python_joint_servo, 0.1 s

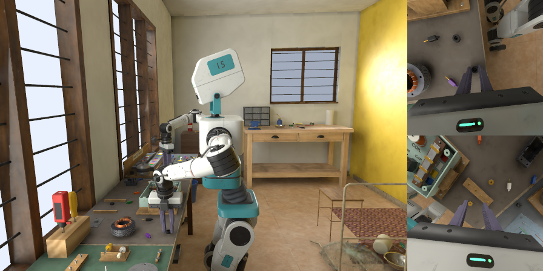R joints 110 59 -113 123 96 -80 26, 377 -248 113, 0 1 -100, 57 -82 -1, 44. L joints 74 96 -98 135 84 -64 -51, 264 326 20, 1 -21 -98, -100 -2 0, 20. Torso joints 368. Base. Camera 43 1364 576, 6 -99 -15, -100 -6 -2
right.servo_j([1.922, 1.038, -1.974, 2.143, 1.674, -1.388, 0.453])
right.gripper.move(0.044)
left.servo_j([1.297, 1.680, -1.715, 2.354, 1.460, -1.122, -0.898])
left.gripper.move(0.020)
torso.move(0.368)
base.move(0.000, 0.000, 0.000)

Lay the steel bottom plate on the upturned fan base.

right.servo_j([1.924, 1.176, -1.974, 2.106, 1.652, -1.442, 0.125])
left.servo_j([1.297, 1.680, -1.716, 2.353, 1.459, -1.122, -0.898])
left.gripper.move(0.001)
